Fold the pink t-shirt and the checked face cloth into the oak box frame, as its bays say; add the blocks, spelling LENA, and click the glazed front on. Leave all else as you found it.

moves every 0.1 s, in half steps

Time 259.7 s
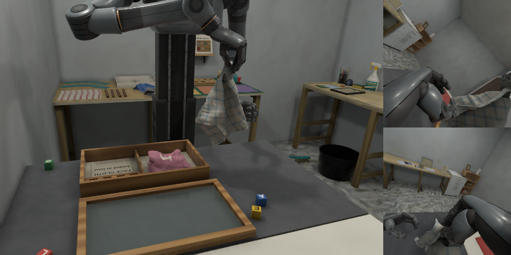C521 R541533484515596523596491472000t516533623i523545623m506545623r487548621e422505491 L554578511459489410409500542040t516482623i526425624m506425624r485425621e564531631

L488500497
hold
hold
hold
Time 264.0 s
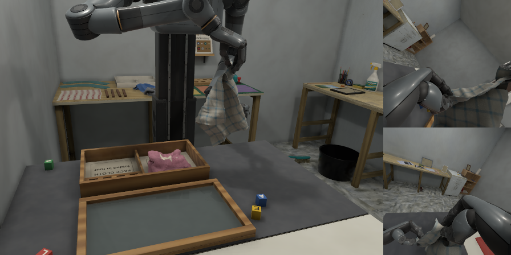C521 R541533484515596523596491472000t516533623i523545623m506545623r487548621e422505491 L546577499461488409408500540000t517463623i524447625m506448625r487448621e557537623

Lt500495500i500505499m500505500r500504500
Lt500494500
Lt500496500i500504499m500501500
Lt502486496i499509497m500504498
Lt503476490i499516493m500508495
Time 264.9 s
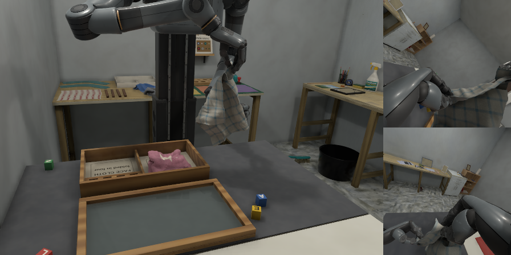C521 R542533484515596523596491472000t516533623i523545623m506545623r487548621e422505491 L546577499461488409408501540000t516461624i524448625m506451625r487452621e554537624

L499500502e437494504
Le440494499
Le443494495
L502500501e446494494
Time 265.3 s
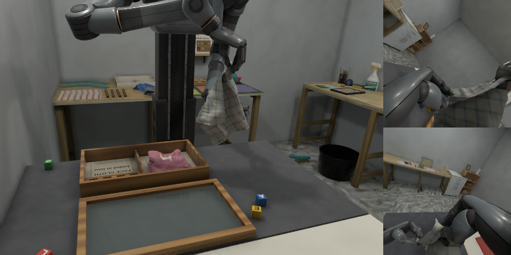C521 R541533484515596523596491472000t516533623i523545623m506545623r487548621e422505491 L546576499461488409408501540000t516461624i524448625m506451625r487452621e541536624

R502502499 L505500503504500499500e463492500
R504502493 L509496506509500498500
R505504489501502502500 L514492508514502495500
R506508485 L520492511519502492500
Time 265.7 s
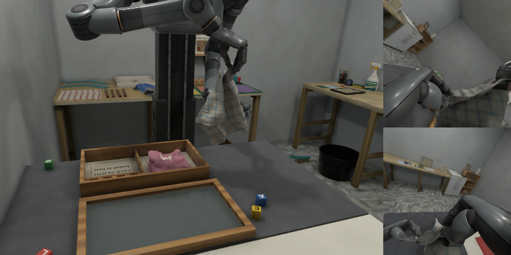C521 R542533483515596523596491472000t516533623i523545623m506545623r487548621e423505491 L548576500460492409408500540000t516461624i524448625m506451625r487452621e536533626

R509510482 L524488512521504489500
R510510478500502500500 L526486513524504488500
R508512477501504502500 L526486513526504488500
R508514479501504502500 L526484513528504489500
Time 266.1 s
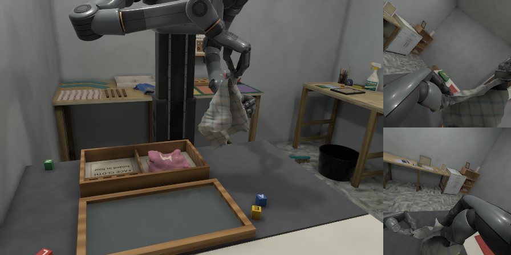C521 R544536479514596524595493470000t516533623i523545623m506545623r487548621e426506490 L553574503458514410410500543000t516461624i524448625m506451625r487452621e532529631

R509516482502504501500 L526482511526504486500
R511516480 L526482511526504486500
R511516480501502502500 L524482510526504488500
R511516482501502502500 L525480509526504488500e485490502
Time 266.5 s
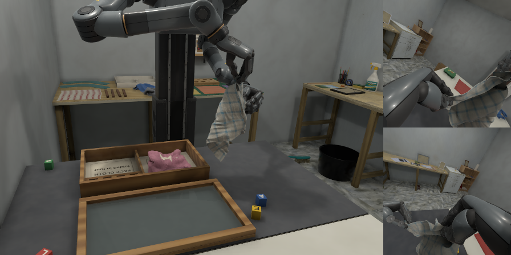C521 R546539474514596525595495468000t516533623i523545623m506545624r487548621e429507489 L559571505457536417411500546000t516461624i524448625m506451625r487452621e527525633

R511518482501504502500 L525480507526504486500e495496503
R512520485 L523480506524504486500e507500504
R512520485502502501500 L523478506524504486500e515504504
R512520485502504501500 L524476504524504486500e520508501
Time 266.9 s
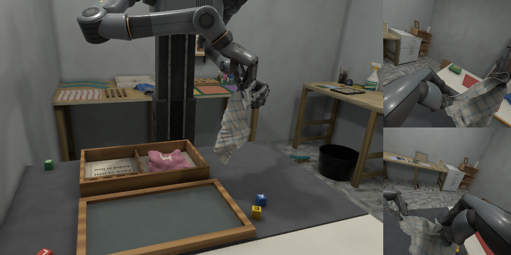C521 R548544471513596526594496466000t516533623i523545623m506545624r487548621e432508489 L564567507460555427412500548000t516461624i524448625m506451625r487452621e528525634

R514522487 L522476502526504486500e521512497
R514522487499502502500 L520478501526504486500e532516496
R513522489501502502500 L519478499524504486500e549520496
R513522491501504502500 L519478499524504486500e561522495
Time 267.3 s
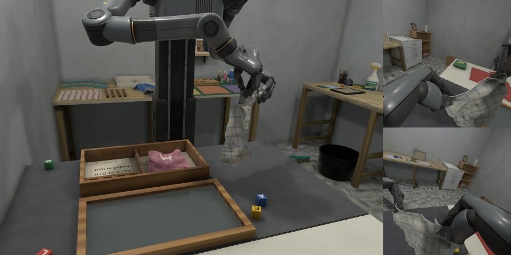C521 R551548468513596526593497464000t516533623i523545623m506545624r487548621e436509489 L569564508464570439414500551000t516461624i524448625m506451625r487452621e535528633

R513522491 L519476499524504486500e571522490
R515522491502502501500 L519476497525504484500e577524483
R515520491502502501500 L518478496524504486500e565524474
R514520493501504502500 L516478496522504487500e546522469
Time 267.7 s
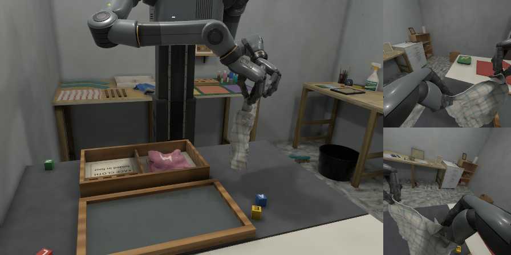C521 R555553467512595528593499462000t516533623i523545623m506546624r487548621e440510489 L574558508472585455415500553000t516461624i524448626m506451625r487452621e550533630

R510516494 L511484497517504490500e529518470
R507512498 L507488498512502493500e519514474
R502506499 L504492501507502496500
hold
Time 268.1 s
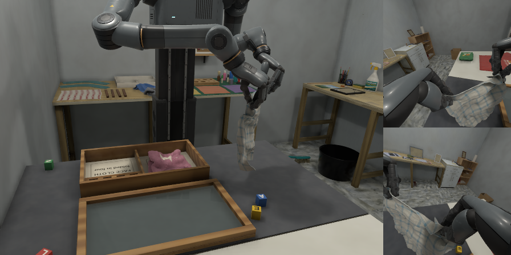C521 R556556466512595528592500461000t516533623i523545623m506546624r487548621e442511489 L576556507477590464416500555000t516461624i524448626m506452625r487452621e555536625

hold
L500500500
hold
hold
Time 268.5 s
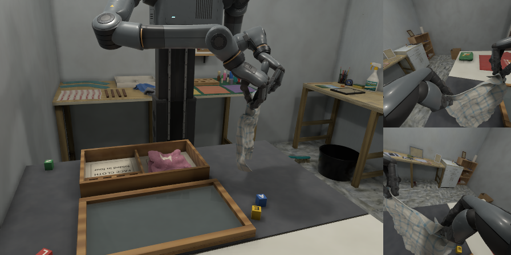C521 R557556466512595528592500461000t516533623i523545623m506546624r487548621e442511489 L576556507477590464416500555000t516461624i524448626m506452625r487452621e555536624

hold
hold
hold
hold
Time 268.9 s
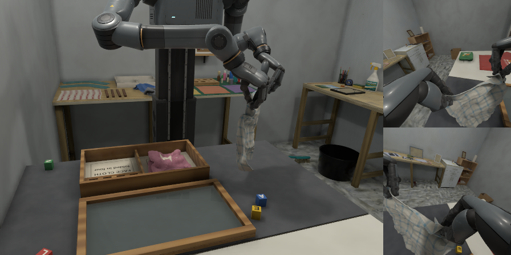C521 R557556466512595528592500461000t516533623i523545623m506546624r487548621e442511489 L576556507477590464416500555000t516461624i524448626m506452625r487452621e555536624

hold
hold
hold
hold
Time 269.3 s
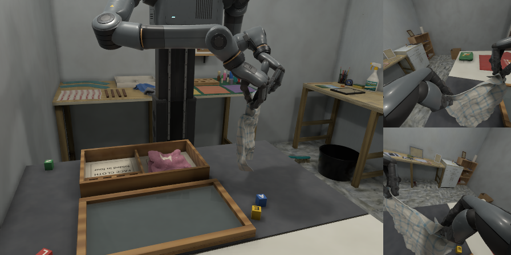C521 R557556466512595528592500461000t516533623i523545623m506546624r487548621e442511489 L576556507477590464416500555000t516461624i524448626m506452625r487452621e555536624

hold
hold
hold
R506498502 L507502504
R514500504 L515502506502500499500
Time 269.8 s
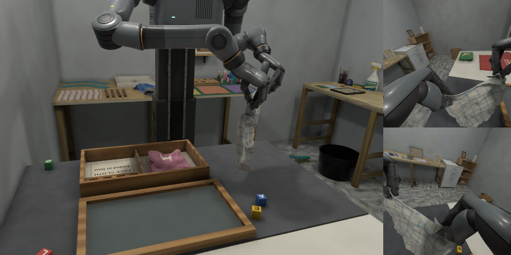C521 R557556466512595528592500461000t516533623i523545623m506546624r487548621e443511489 L576556507477590464416500555000t516461624i524448626m506452625r487452621e555536625

R523502506 L525504509
R530504510 L534504513
R536506514 L537508516
R538510514498500501500 L539510517502500499500
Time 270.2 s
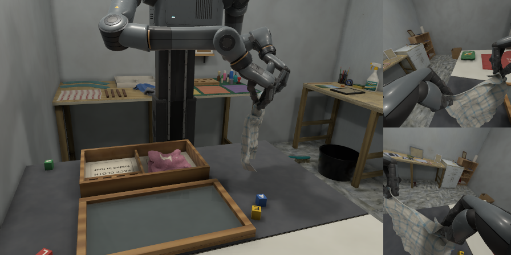C521 R562557468512595528592500461000t516533623i523545623m506546624r487548621e448512489 L581557509477591465417500555000t516461624i524448626m506452625r487452621e557535626

R538510514 L539512517
R538512514 L539512517502498499500
R536514514498500499500 L539514517
R536516514 L539516517502500499500
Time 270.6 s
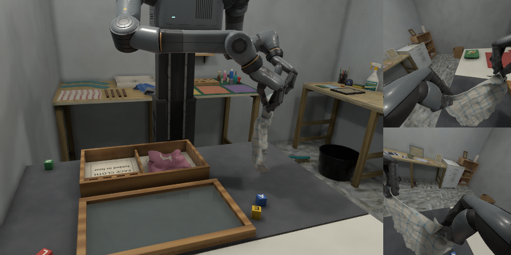C521 R571560471511596527592500461000t516533623i523545623m506546624r487548621e456513490 L591560513478592467416500554000t516461624i524448626m506452625r487452621e560534628

R538518514 L541520517
R539520517498500501500e538500506 L541522519501500498500
R537524516e535500507 L540526521e514486518
R531526514498502501500 L534528519501500498500
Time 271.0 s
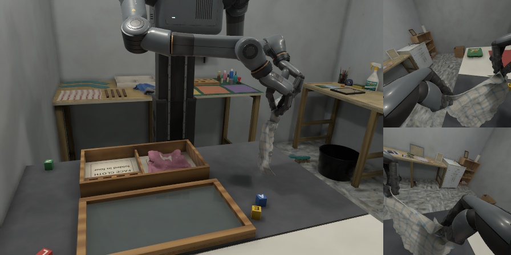C521 R579564474511596527592500461000t516533623i523545623m506546624r487548621e464514492 L598563516479592468416500555000t516461624i524448626m506452625r487452621e563532631

R520528511 L523530516502500499500
R508530510498500499500 L511530513
R494532509 L497530512502500499500
R481532508498500499500 L484532512
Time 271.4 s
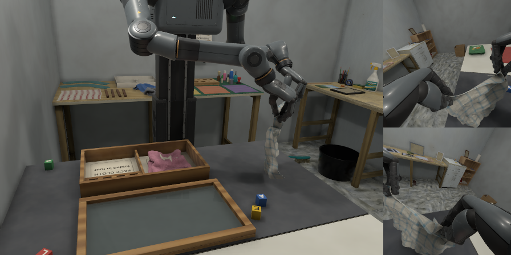C521 R583571477511596526592500461000t516533623i523545623m506546624r487548621e467516494 L602571519479593469417500555000t516461624i524448626m506452625r487452621e562531633

R473534509 L476536514503498497500
R468534510498500501500 L472536513
R466536512498500501500 L467536514502500499500
R466534512 L467536516
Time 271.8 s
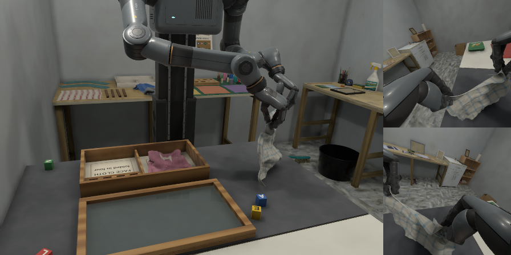C521 R577578480510596524592500461000t516533623i523545623m506546624r487548621e462520497 L596578521481594470416500555000t516461624i524448626m506452625r487452621e555531634

R466534512 L469534517
R468532512 L471534515502500499500
R468530512 L469532515
R468528512 L469530517e477488510
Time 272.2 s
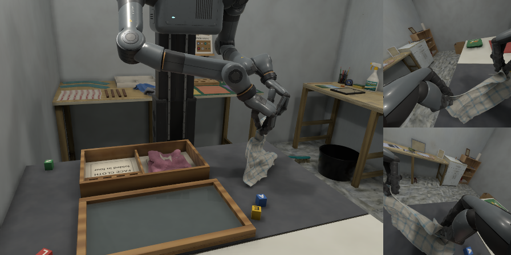C521 R570585483510597524592500461000t516533623i523545623m506546624r487548621e456524499 L590585524482594472416500555000t516461624i524448626m506452625r487452621e548529635

R465528514 L469528517e490486516
R465528514 L469528517e495486517
R467528514 L468530519e490488514
R466526512 L468528519e490486514
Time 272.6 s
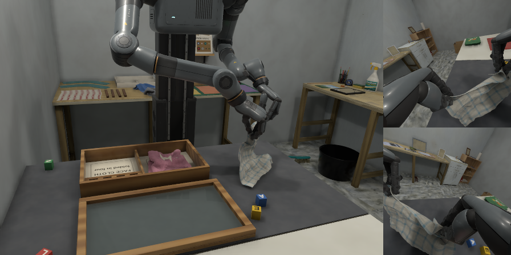C521 R564591486510597524592500461000t516533623i523545623m506546624r487548621e450526502 L583591527482594472416500555000t516461624i524448626m506452625r487452621e546527638

R465526514 L467528516e493488513
R465526514 L467528516e489488511
R465526514 L466528518e489488511
R465526514 L466526518e491490510
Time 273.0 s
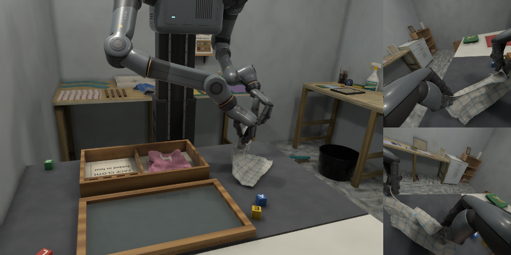C521 R557596489510597524592500461000t516533623i523545623m506546624r487548621e444528505 L576596530482594471416500555000t516461624i524448626m506452625r487452621e544525640

R463526513 L466526518e487490509
R465526516 L466528518e488490507
R463526513 L464526517e494492507
R465524514 L466526518e500492508
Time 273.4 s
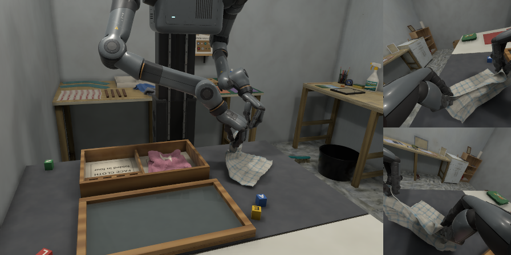C521 R550602492510597524592500461000t516533623i523545623m506546624r487548621e438530508 L569602534482594471416501555000t516461624i524448626m506452625r487452621e542523642

R465524516 L466526518e502492509
R465522514 L466526518e504494507
R468522512 L469524517e504496507
R470520511 L471520515e497494505
